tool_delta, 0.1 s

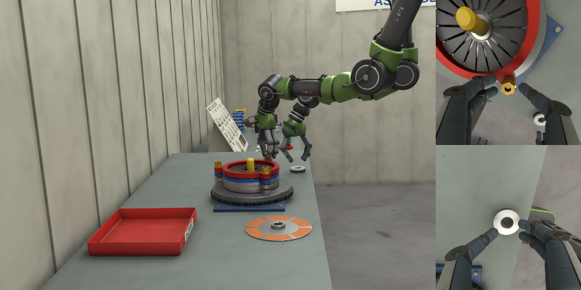R 279 459 1887, 9 100 1, 99 -9 13, 33, tips 0 -26 145, 12 25 147, -12 25 147. L 150 392 1698, 2 100 -7, -33 7 94, 35, tips 0 26 145, 12 -28 146, -12 -24 147. Base. Camera 519, -1 20 98, 100 6 0

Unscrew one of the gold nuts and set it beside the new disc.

R500500500500500500501t500500500i500500500m500500500 L499499499500502524499t500499500i500503500m500499500 B500500500
